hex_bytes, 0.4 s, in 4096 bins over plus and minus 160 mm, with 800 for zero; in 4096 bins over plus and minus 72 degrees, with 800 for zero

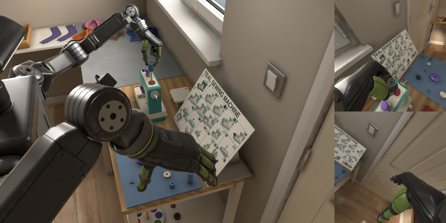R 7 419 314, 0 100 0, 96 0 29, 96, tips 15 -12 123, 21 106 124, 4 106 125, -13 107 122, -28 104 102. L -76 622 1067, -9 93 -36, -98 -1 22, 11, tips 16 -28 124, 16 -63 125, 6 -45 62, -10 -43 55, -22 -42 50. Base. Camera 930, -1 64 77, 100 1 0

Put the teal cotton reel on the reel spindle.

8008008008008008000008008008008008008008008008008008008008008008007ED80582E800800800FFF800800800800800800800800800800800800800800800800800800
